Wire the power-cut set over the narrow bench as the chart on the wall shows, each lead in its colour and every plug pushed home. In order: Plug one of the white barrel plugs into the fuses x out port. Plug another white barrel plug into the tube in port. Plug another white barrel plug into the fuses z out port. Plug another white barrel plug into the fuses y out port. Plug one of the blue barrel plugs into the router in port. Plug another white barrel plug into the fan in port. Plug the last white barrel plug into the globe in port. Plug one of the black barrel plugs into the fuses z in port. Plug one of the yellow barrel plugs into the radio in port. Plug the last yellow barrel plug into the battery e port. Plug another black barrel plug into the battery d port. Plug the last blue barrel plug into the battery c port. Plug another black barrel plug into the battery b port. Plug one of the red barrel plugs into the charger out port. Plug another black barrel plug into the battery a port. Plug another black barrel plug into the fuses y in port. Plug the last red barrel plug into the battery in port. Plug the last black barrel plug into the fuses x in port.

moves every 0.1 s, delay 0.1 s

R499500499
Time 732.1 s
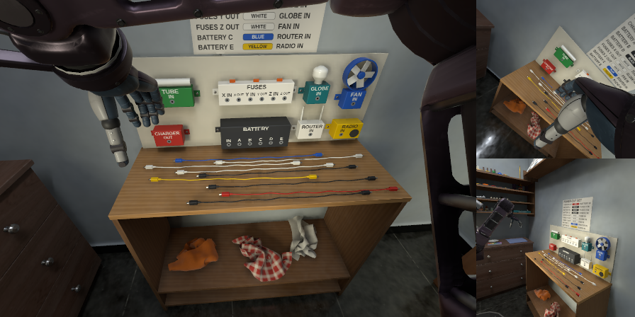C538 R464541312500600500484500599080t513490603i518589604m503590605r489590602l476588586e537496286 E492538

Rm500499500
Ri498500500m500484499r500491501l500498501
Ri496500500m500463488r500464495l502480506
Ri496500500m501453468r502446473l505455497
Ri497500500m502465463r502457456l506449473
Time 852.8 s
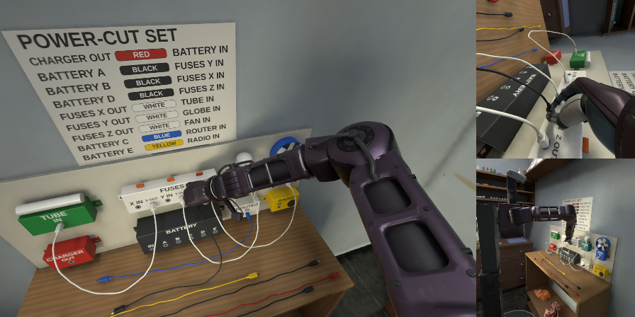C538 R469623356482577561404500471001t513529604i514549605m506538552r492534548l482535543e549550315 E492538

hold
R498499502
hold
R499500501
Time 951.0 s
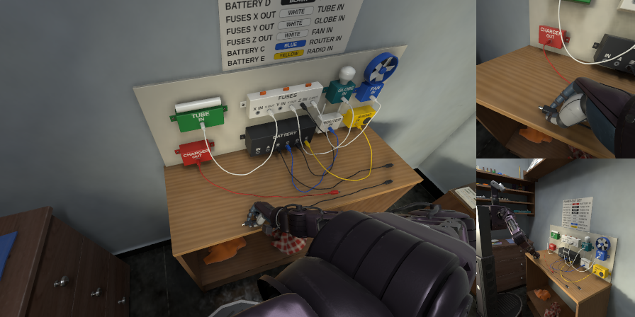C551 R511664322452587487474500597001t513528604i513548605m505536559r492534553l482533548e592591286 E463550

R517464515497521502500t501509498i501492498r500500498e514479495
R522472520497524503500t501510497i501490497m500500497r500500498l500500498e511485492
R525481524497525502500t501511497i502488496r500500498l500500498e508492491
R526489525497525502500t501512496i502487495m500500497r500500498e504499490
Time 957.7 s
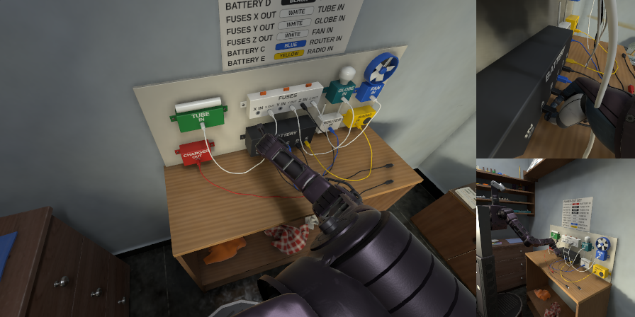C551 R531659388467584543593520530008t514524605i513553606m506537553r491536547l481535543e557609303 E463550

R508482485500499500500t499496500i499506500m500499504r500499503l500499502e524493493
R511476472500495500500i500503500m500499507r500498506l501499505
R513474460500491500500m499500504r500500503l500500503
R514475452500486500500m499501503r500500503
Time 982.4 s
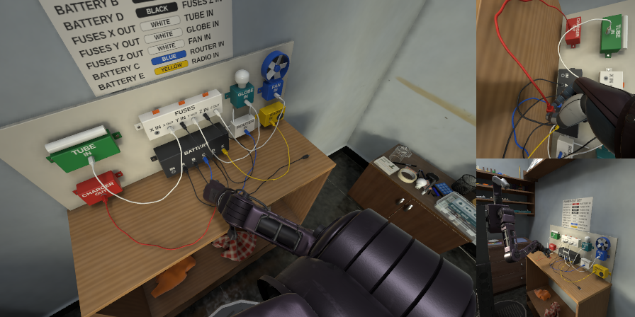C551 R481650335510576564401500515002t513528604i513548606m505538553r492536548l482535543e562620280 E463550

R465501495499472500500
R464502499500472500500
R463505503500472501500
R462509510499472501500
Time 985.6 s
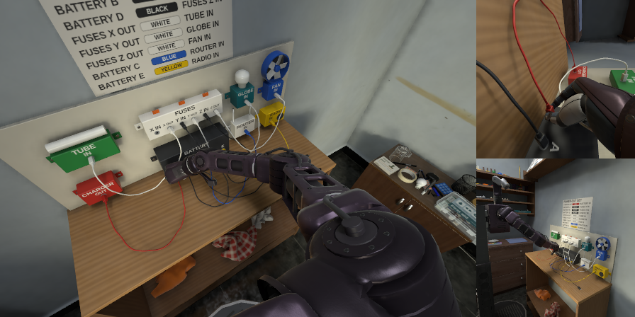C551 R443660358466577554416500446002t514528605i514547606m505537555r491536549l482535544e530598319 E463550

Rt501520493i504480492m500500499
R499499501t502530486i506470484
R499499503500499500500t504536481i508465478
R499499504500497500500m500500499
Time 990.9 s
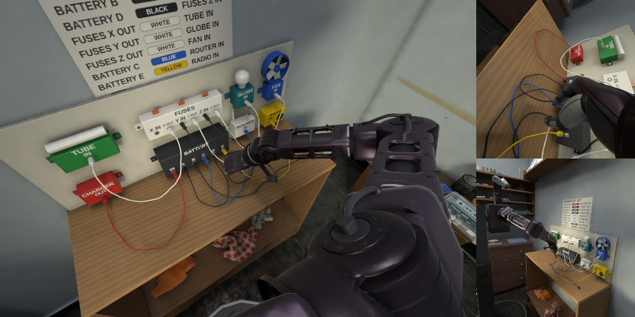C551 R507642356507591541400508498011t513522604i513557605m505536562r492534555l482533550e579569316 E463550

R553501531508528497500
R553501532508529497500
R553500532508529497500
R552500532508529498500
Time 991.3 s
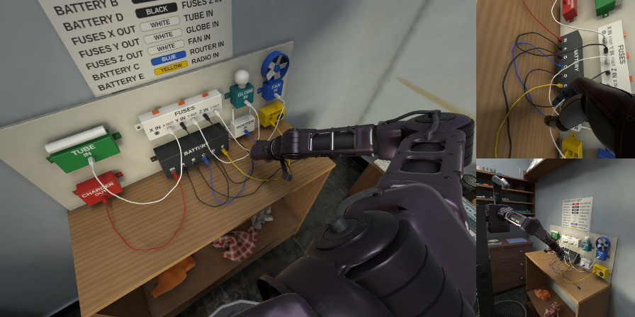C551 R526642368524586544406509533011t513522604i513557605m505536562r492534555l482533550e585565313 E463550

R553501533508528498500
R554502533508528498500
R555503534507527497500
R554505534507526497500
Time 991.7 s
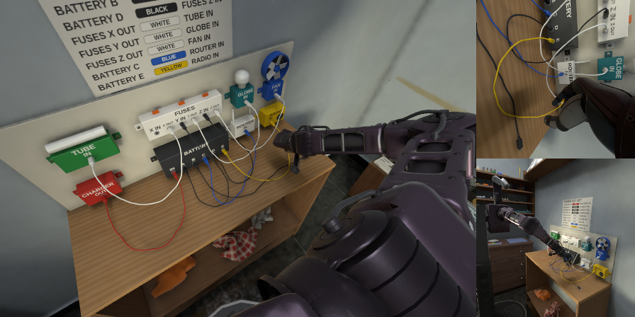C551 R551643384544581539428506569011t513522604i513557605m505536562r492534555l482533550e585565312 E463550

R550516531506523498500
R544527526506520498500e485529505
R530536518504516498500
R516540511504512499500
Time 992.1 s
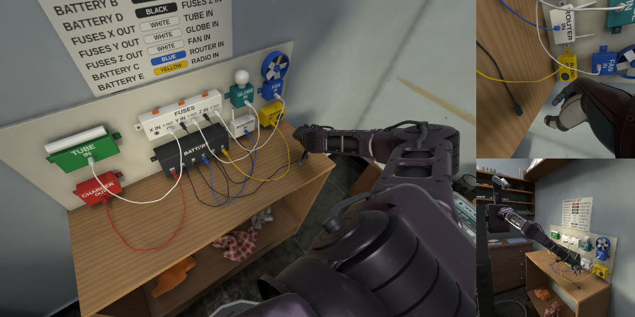C551 R566652393554578533446502584011t512522604i513557605m505536562r492534555l482533550e580575313 E463550

R505538503502508499500
R500530499
R498517498
hold
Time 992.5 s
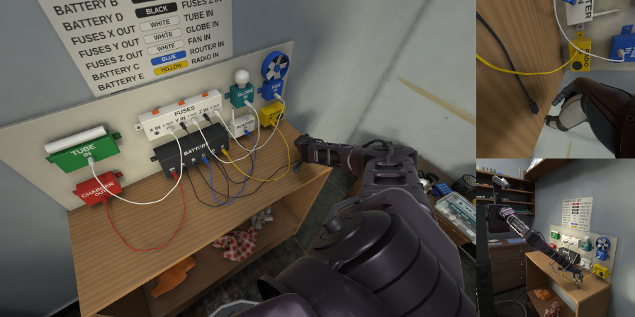C551 R568664394557577530452501588011t512522604i513557605m505536562r492534555l482533550e574586313 E463550

hold
hold
R498509498501500500500
R498518498501499500500
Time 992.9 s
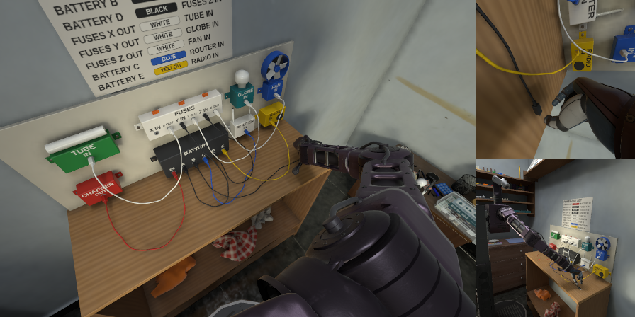C551 R567665394557577530453500588011t512522604i513557605m505536562r492534555l482533550e573587313 E463550

R498519498
R499512498t500505500i500495500
R499507498
R500504498t500505500i500495500
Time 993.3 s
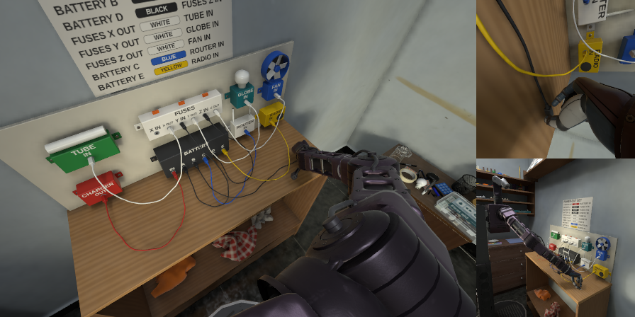C551 R567671394556576531452500588006t513526605i513553605m505536562r492534555l482533550e569592312 E463550

R499502499t500505500i500495500
Rt500504500i501495500
Rt500505500i501494500
Rt501503499i501495499
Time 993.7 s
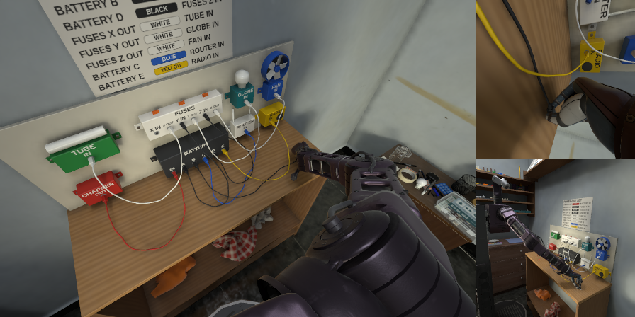C551 R567672394556576531452500588002t512529605i513550606m505536563r492534555l482533550e569592312 E463550

Rt501508497i501491497m500500498r500500498l501500498
R502496494t502514495i503486494m500500497
R506487486500499500500t502519492i504481491r500500497
R509477474500496499500t502516494i503485493m500500497l501500498
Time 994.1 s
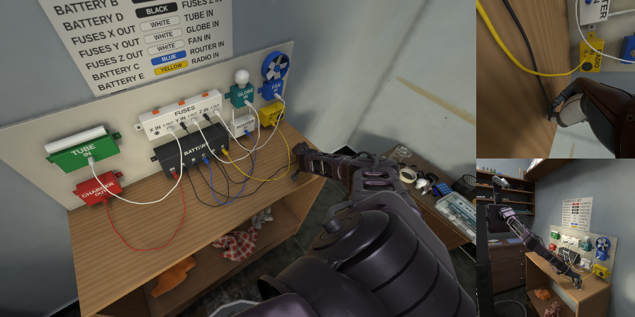C551 R568670391556576531451500587000t513529604i513548605m505536560r492534553l482533548e573590311 E463550

R507472461499492497500t501514495i502487495m500500497r500500498
R495471455499489496500t502516494i503485494r500500498l500500498
R476471455499487496500t502517493i503483493m500500497r500500498l500500498
R460472459498485495500t502518493i503482492r500500498
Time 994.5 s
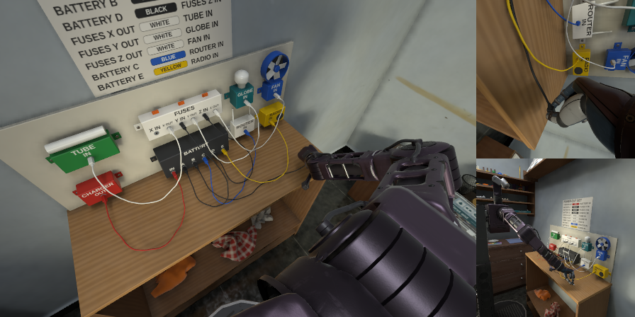C551 R566659376555574539440502580000t512530604i517549606m505536557r492533551l482533546e586573308 E463550

R452473464497483494500m500500497r500500498l500500498
R450474468497482494500t506516493i495483491r500501498l500501498
R449475469498480494500t506515494i493486493m500501498
R448476469498479493500
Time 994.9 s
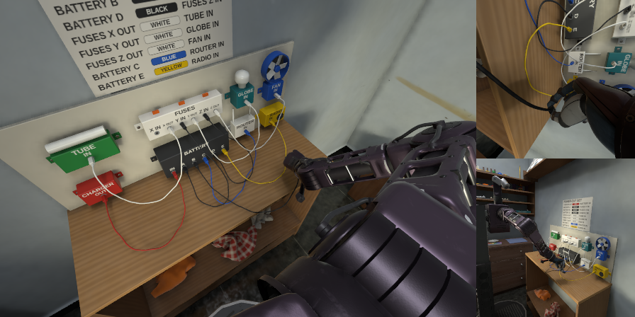C551 R548648362550571550423510563000t506532603i514548605m505537554r492534549l482534544e588565309 E463550

R447477470498478493500i503482492m500501499r500501499l500501499
R445477471498478493500
R445478471498478493500
R446480471498477493500t506518493r499501499l500501500
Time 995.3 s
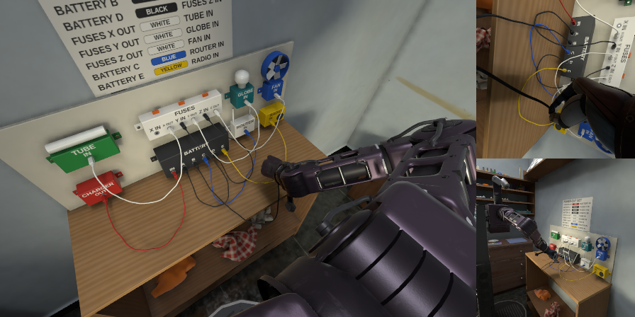C551 R527639350540568562409520537000t507531603i513548605m505538553r492535548l482535543e587568310 E463550

R446481471497477493500t505515495i503484494e487518508
R445481472497477493500t504517494i503482493
R444480475498477493500t505518493i504481492
R443481478498477492500i501483492
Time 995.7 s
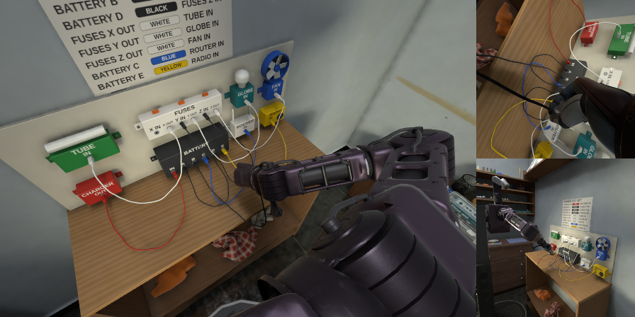C551 R502630338523567571405531502000t502532602i514546605m505538553r491536547l482535543e579577313 E463550

R442480484498478493500i501485493
R441480491498479493500i503484492
R440479498498480494500e449510524
R440480505498480494500e448492529
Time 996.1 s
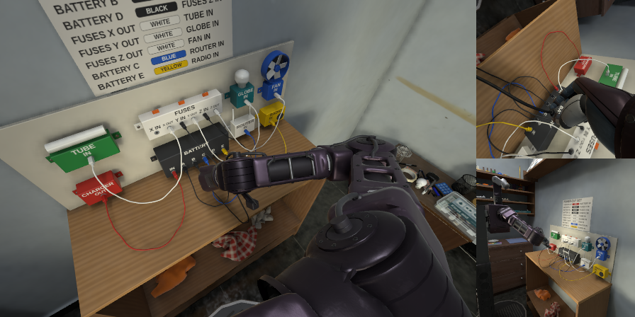C551 R481623334511567574411539478000t501532602i515545604m505538553r491536547l482535543e561586321 E463550

R442481513498482495500e449476530
R445484521498484495500e453476524
R448488528499485496500
R455493532499487497500i502486494
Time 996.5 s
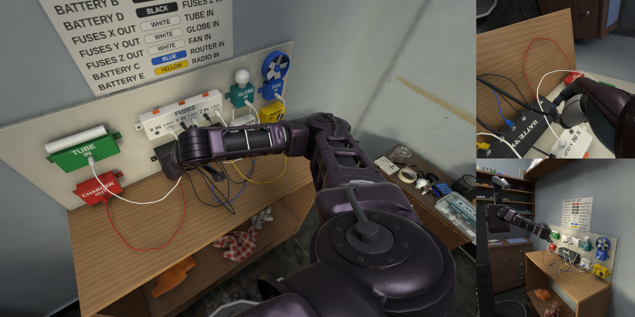C551 R456617343497568573423545455000t501532602i515545604m505538553r491536547l482535543e541579330 E463550

R464498533499490497500
R474501531499493498500
R481503526500496500500
R488502518
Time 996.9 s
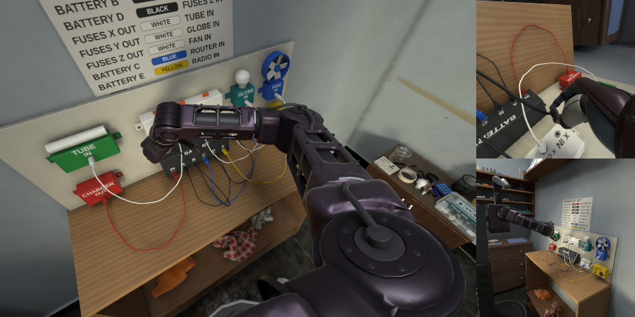C551 R446618355493569572428547448000t500532602i514545604m505538553r491536547l482535543e530577331 E463550

hold
R499500501t510514496i502488494
Rt509508499i501493497
Rt509506500i500495498
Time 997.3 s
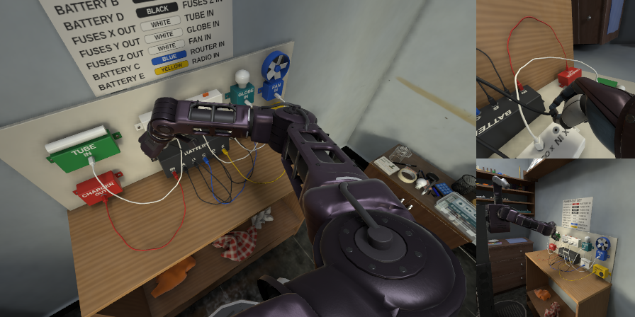C551 R445618356492569572428546448000t501532602i515545604m505538553r491536547l482535543e528577331 E463550

Ri500495498
hold
R501499498
hold
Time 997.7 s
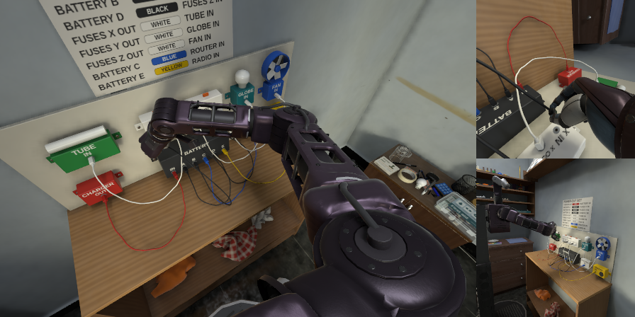C551 R445618356492569572428546448000t505529604i514547605m505538553r491536547l482535543e529577331 E463550

hold
R500500498
hold
hold
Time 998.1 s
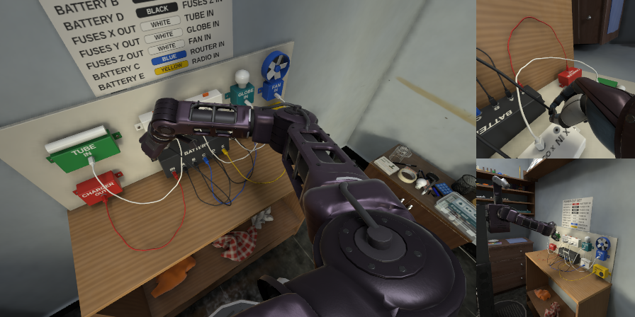C551 R445618356492569572428546448000t505529604i514547605m505538553r491536547l482535543e529577331 E463550

hold
R495500507502498500500
R491500514503497501500t505508498i501494498
R489500517503497501500t505507498m500500501r500500501
R490500514502498501500i500495498l501499501
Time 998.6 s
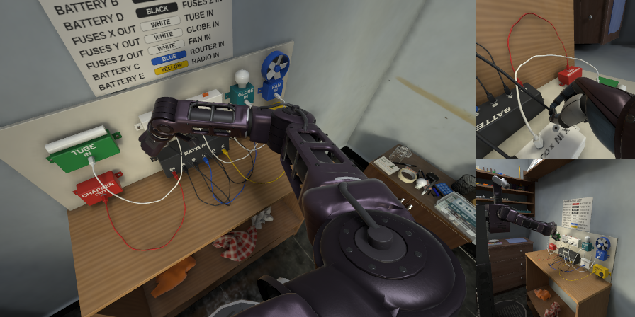C551 R443618360490567574429547448001t506529604i514548605m505538553r491536547l482535543e526577331 E463550

R493500510m500500502
R495499506t503506498i500495498r500500501
R496499505l500500501
R496499504t503506499
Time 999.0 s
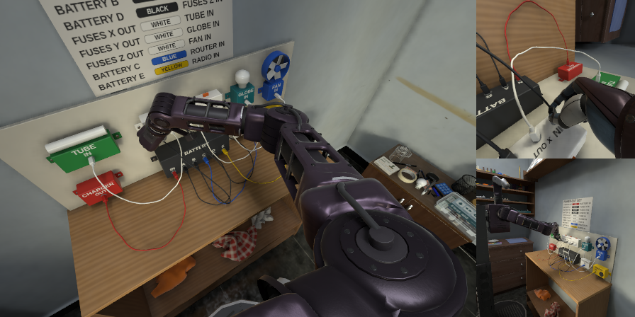C551 R440618364489566574430547447001t507529604i513549605m505538555r491535549l482534544e523577330 E463550

R497499503
R498499501
Rt501509498i501493498
Rt500510497i501492498
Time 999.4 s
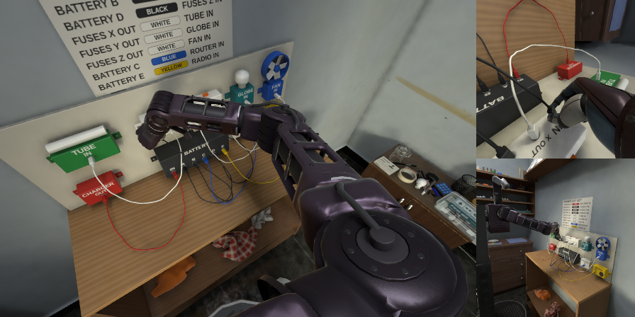C551 R439618365489566574429547447002t509529604i514548605m505538555r491536549l482535544e522576331 E463550

Rt500511496i501491497m500500499r500500499l500500499
Rt500512496i501490497
Rt500513496i502489496m500500498r500501498
Rt501513496
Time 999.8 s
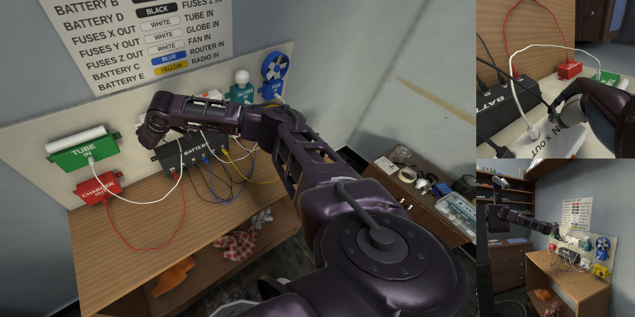C551 R439618365489566574429547447001t507529604i514548605m505538554r491535548l481535544e522576331 E463550

Rl500501499
hold
hold
hold
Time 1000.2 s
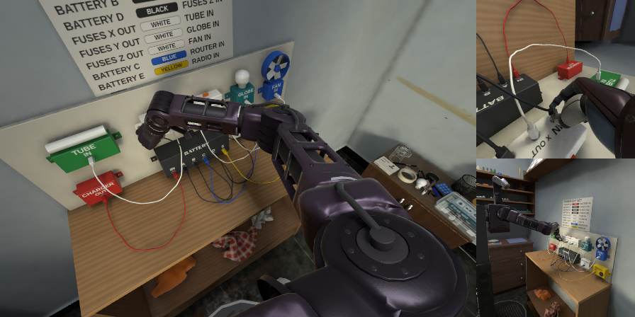C551 R439618365489566574429547447000t504531603i515547605m505538553r491536547l481535543e523576330 E463550

R501499497
R504500492t505509498i500492497
R507500488t506508498i500493497
R508499486t507504500i500496499
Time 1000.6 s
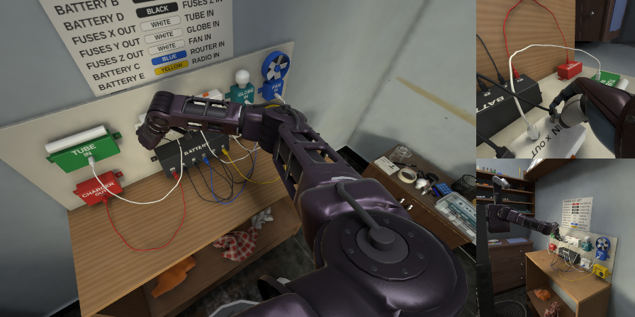C551 R441618363489566574429547447000t504531603i514547605m505538553r491536547l481536543e525577330 E463550

R508499486i500496499m500500502r500499501l501499501
R507500487r500499502l501499502
R507500487m500499502
R506499488
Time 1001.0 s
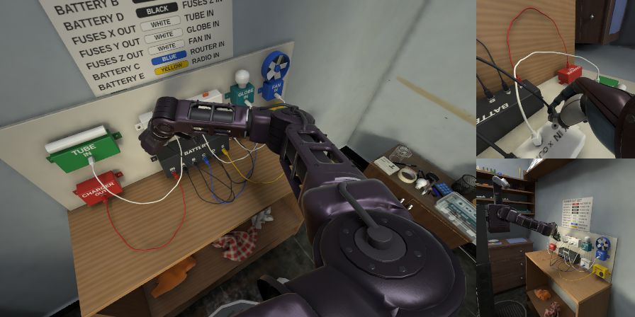C551 R444618358489566574429547447001t509529604i514549606m506537555r491535549l482535544e529578331 E463550

R506499490
hold
R501500497
hold
